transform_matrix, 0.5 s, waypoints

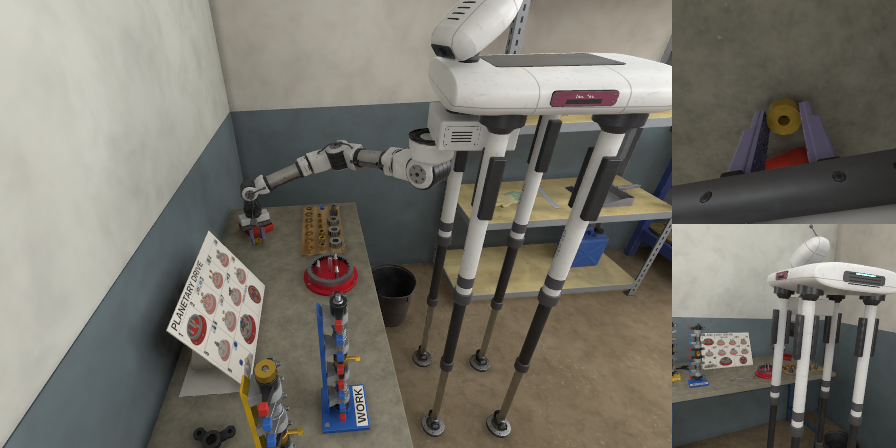R 861 -136 24, 0 0 -100, 86 50 0, 31. Base. Camera 434 1014 845, 8 -84 -54, -100 -7 -3
matrix: -0.505 0.863 0.003 0.861 0.863 0.505 0.001 -0.136 -0.001 0.003 -1.000 0.024; gripper: 0.031
base: 0.000 0.000 0.000

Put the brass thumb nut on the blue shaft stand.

matrix: -0.833 0.553 -0.015 0.792 0.553 0.833 0.011 -0.026 0.019 0.001 -1.000 0.160; gripper: 0.020
